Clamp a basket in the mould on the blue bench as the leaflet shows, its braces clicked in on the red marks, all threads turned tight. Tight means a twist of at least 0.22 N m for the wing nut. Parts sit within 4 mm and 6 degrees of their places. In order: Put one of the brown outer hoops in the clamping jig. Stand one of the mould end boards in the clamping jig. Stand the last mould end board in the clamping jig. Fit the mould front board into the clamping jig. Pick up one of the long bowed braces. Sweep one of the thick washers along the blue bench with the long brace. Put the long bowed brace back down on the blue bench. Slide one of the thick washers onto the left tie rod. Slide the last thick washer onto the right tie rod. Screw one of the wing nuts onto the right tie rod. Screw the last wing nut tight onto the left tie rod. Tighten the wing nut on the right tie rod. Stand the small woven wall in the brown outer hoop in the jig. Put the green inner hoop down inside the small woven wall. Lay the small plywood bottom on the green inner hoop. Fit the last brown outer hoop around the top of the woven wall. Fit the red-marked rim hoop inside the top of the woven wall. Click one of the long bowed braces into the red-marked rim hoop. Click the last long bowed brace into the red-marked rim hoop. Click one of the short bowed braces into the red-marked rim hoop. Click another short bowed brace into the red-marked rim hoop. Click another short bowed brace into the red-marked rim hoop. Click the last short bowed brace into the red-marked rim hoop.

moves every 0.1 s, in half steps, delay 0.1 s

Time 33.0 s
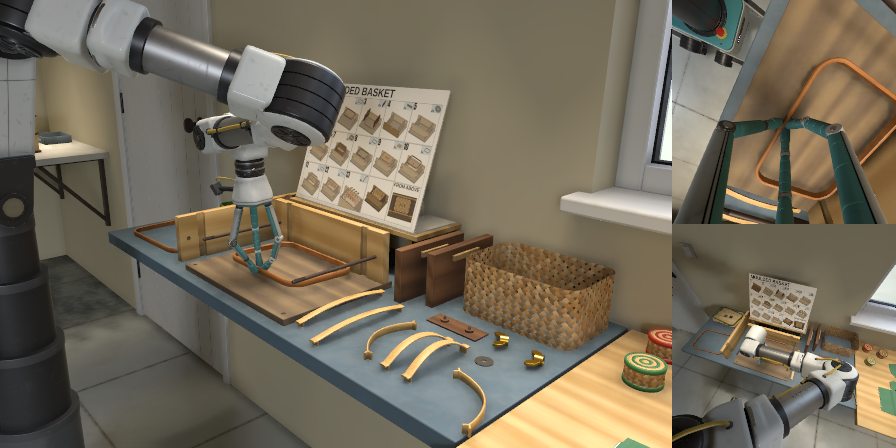C516 R459609540504600504575494566000t500492698i504504699m497504699e488516455

R505526509
hold
hold
hold
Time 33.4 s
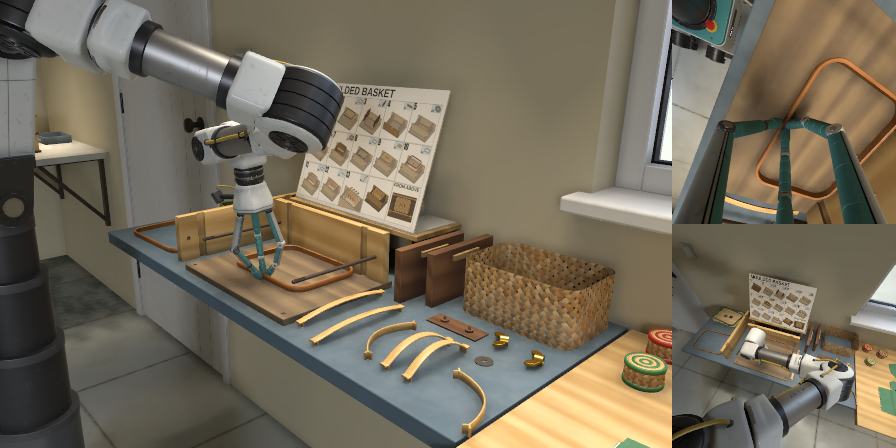C516 R460613542508600506575490565000t500492698i504504699m497504699e487518455

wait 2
Rt500515494i482488491m518488491
Rt500499500i500500501m500500501
Ri501500500m499500500
Rt500499500i501500500m499501500
Rt500499500i501501499m499501499
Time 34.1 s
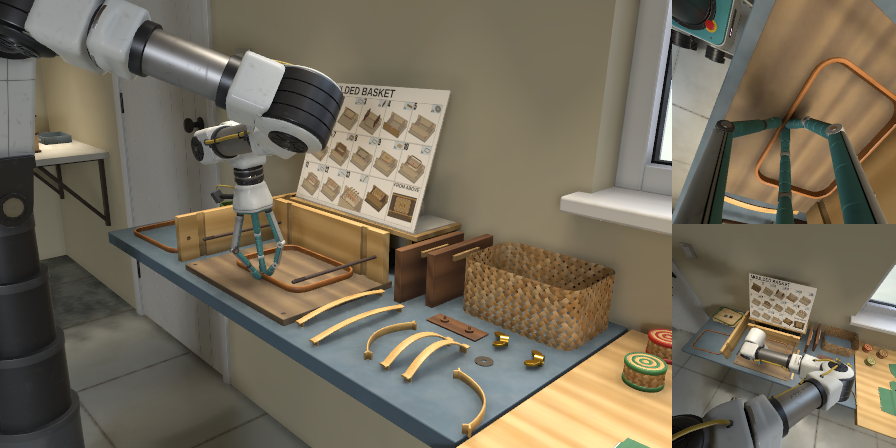C516 R460613542508599506575490565003t500490698i505505700m496505700e487518455

Rt500498500i502501499m498501499
Rt500490501i511505500m490504500
Rt500485501i514506500m486505500
Rt500483501i510504500m490504500
Rt500485501i504501500m496501500
